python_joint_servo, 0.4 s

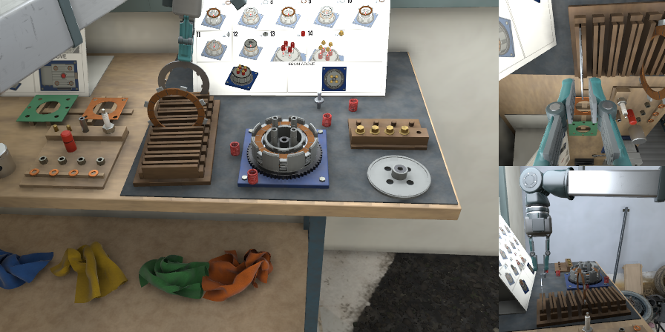R joints 24 92 195 197 10 -98 63, 823 -307 140, -1 20 -98, -100 -6 0, 15. Torso joints 640. Base. Camera -12 -528 581, 74 10 -66, 9 -99 -5
arm.servo_j([0.426, 1.612, 0.195, 0.197, 0.176, -1.703, 1.098])
arm.gripper.move(0.015)
torso.move(0.640)
base.move(0.000, 0.000, 0.000)

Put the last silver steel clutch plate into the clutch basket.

arm.servo_j([0.421, 1.584, 0.193, 0.196, 0.176, -1.674, 1.097])
